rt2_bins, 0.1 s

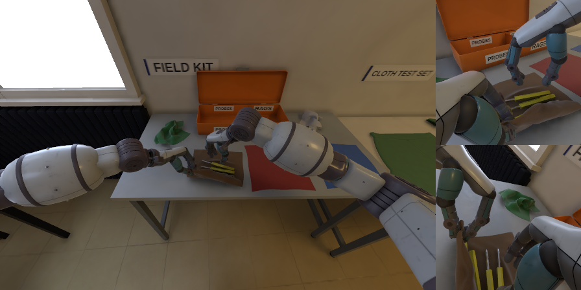R 650 2 915, -5 -2 -100, 73 68 -5, 42, tips 22 27 153, 29 89 155, 5 89 155. L 592 116 889, -16 -47 -87, -95 31 1, 0, tips 22 -53 152, 29 -71 155, 6 -68 153. Base. Head 0 45. Camera 197 0 1446, 71 0 -71, 0 -100 0

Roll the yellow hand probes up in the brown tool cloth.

0 132 127 127 129 127 140 163 128 128 128 128 128 128 128 128 128 128 128 128 128 128 128 255 128 128 128 128 128 128 128 128 128 128 128 128 128 128
